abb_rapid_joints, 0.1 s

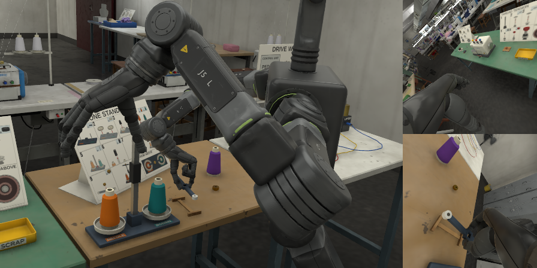R joints 74 43 -101 99 -75 98 17, 296 -208 88, -18 28 -94, -83 -55 0, 9, tips 15 29 124, 15 63 125, 7 45 63, -10 41 56, -22 41 52. L joints 115 91 -74 121 84 -99 43, 332 433 452, 0 -1 -100, -96 -29 1, 96, tips 15 12 123, 21 -106 124, 4 -106 125, -13 -107 122, -28 -104 102. Torso joints 378. Base. Camera 93 1070 711, 12 -94 -32, -99 -15 7
T_ROB_R: MoveAbsJ [73.8,42.5,-101.2,99.0,-75.4,97.8,17.1], vmax, fine, tool0;
T_ROB_R: g_MoveTo 9.5;
T_ROB_R: Set_thumb [15.1,29.2,123.9];
T_ROB_R: Set_index [15.3,62.6,125.0];
T_ROB_R: Set_middle [6.6,44.7,63.0];
T_ROB_R: Set_ring [-9.6,41.3,56.4];
T_ROB_R: Set_little [-21.7,41.4,51.6];
T_ROB_L: MoveAbsJ [114.7,90.7,-73.7,120.7,84.2,-99.5,43.2], vmax, fine, tool0;
T_ROB_L: g_MoveTo 96.0;
T_ROB_L: Set_thumb [15.0,12.0,123.1];
T_ROB_L: Set_index [21.1,-105.7,124.2];
T_ROB_L: Set_middle [4.0,-106.2,125.3];
T_ROB_L: Set_ring [-12.6,-106.9,121.5];
T_ROB_L: Set_little [-28.1,-104.4,102.2];
Set_torso [378.2];
Set_base [0.0,0.0,0.0];

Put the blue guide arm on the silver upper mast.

T_ROB_R: MoveAbsJ [77.9,44.1,-97.0,101.0,-66.6,98.2,27.6], vmax, fine, tool0;
T_ROB_R: g_MoveTo 0.0;
T_ROB_R: Set_thumb [16.2,44.5,119.2];
T_ROB_R: Set_index [17.7,47.5,120.0];
T_ROB_R: Set_middle [6.6,44.7,62.8];
T_ROB_R: Set_ring [-10.6,43.3,55.6];
T_ROB_R: Set_little [-21.7,42.3,50.7];
T_ROB_L: MoveAbsJ [114.6,90.8,-73.8,120.9,84.1,-99.3,43.2], vmax, fine, tool0;
Set_torso [379.1];
Set_base [-0.1,0.0,0.0];
